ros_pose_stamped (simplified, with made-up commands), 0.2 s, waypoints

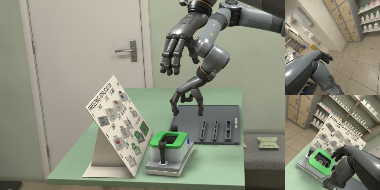R 562 -22 201, 1 0 -100, 95 -32 1, 71, tips 17 3 124, 28 91 125, 6 90 125, -13 40 67. L 602 337 463, 0 0 -100, -71 -70 0, 96, tips 17 13 122, 29 -106 123, 6 -107 125, -18 -107 121. Camera 682 1517 748, 2 -96 -29, -100 0 -7
right_pose: {position: {x: 0.5617, y: -0.0216, z: 0.2013}, orientation: {x: 0.811, y: 0.585, z: 0.004, w: 0.001}}
right_gripper: {position: 0.0713}
right_thumb: {thumb_x: 0.0170, thumb_y: 0.0026, thumb_z: 0.1235}
right_index: {index_x: 0.0276, index_y: 0.0905, index_z: 0.1249}
right_middle: {middle_x: 0.0056, middle_y: 0.0903, middle_z: 0.1245}
right_ring: {ring_x: -0.0131, ring_y: 0.0400, ring_z: 0.0669}
left_pose: {position: {x: 0.6016, y: 0.3367, z: 0.4629}, orientation: {x: 0.923, y: -0.384, z: 0.000, w: 0.001}}
left_gripper: {position: 0.0960}
left_thumb: {thumb_x: 0.0169, thumb_y: 0.0126, thumb_z: 0.1220}
left_index: {index_x: 0.0291, index_y: -0.1060, index_z: 0.1235}
left_middle: {middle_x: 0.0056, middle_y: -0.1069, middle_z: 0.1246}
left_ring: {ring_x: -0.0180, ring_y: -0.1070, ring_z: 0.1210}

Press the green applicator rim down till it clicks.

right_pose: {position: {x: 0.5470, y: -0.0209, z: 0.2092}, orientation: {x: 0.811, y: 0.585, z: 0.001, w: 0.001}}
right_gripper: {position: 0.0715}
right_thumb: {thumb_x: 0.0173, thumb_y: 0.0030, thumb_z: 0.1234}
right_index: {index_x: 0.0275, index_y: 0.0907, index_z: 0.1249}
right_middle: {middle_x: 0.0056, middle_y: 0.0901, middle_z: 0.1245}
right_ring: {ring_x: -0.0133, ring_y: 0.0399, ring_z: 0.0672}
left_pose: {position: {x: 0.6019, y: 0.3366, z: 0.4627}, orientation: {x: 0.923, y: -0.384, z: 0.000, w: 0.001}}
